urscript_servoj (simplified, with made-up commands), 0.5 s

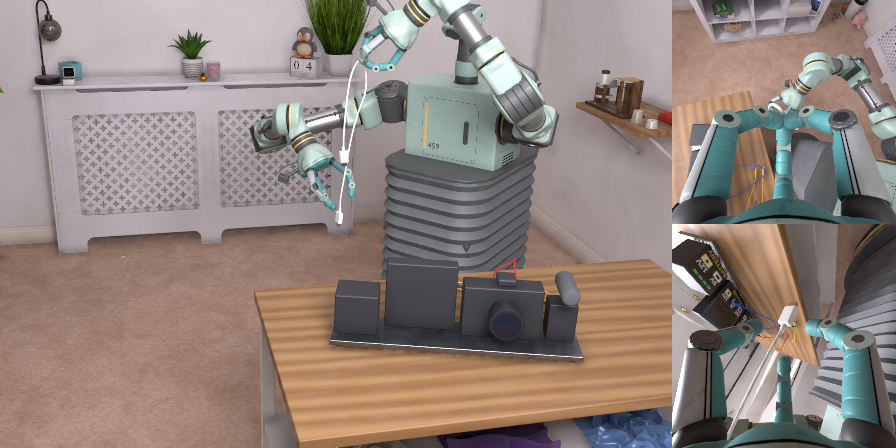R joints 65 48 -51 115 -107 91 29, 460 -114 185, 6 67 -74, -99 -4 -12, 56, tips 0 -36 147, 31 18 146, -31 18 147. L joints 110 16 -47 85 -117 114 -71, 467 -44 531, 24 -67 -70, -50 -71 50, 0, tips 0 8 133, 6 -4 133, -7 -4 133. Torso joints 249. Base. Camera 1995 964 854, -76 -54 -36, -58 81 2
right: servoj([1.1327, 0.8412, -0.8857, 2.0023, -1.8710, 1.5809, 0.5047])
right: rq_move(155)
right: set_thumb([0.000, -0.036, 0.147])
right: set_index([0.031, 0.018, 0.146])
right: set_middle([-0.031, 0.018, 0.147])
left: servoj([1.9248, 0.2719, -0.8227, 1.4786, -2.0339, 1.9898, -1.2420])
left: rq_move(255)
left: set_thumb([0.000, 0.008, 0.133])
left: set_index([0.006, -0.004, 0.133])
left: set_middle([-0.007, -0.004, 0.133])
set_torso([0.249])
set_base([0.000, 0.000, 0.0000])

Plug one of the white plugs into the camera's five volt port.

left: rq_move(233)
left: set_thumb([0.000, -0.008, 0.119])
left: set_index([-0.014, 0.009, 0.112])
left: set_middle([0.015, 0.008, 0.111])
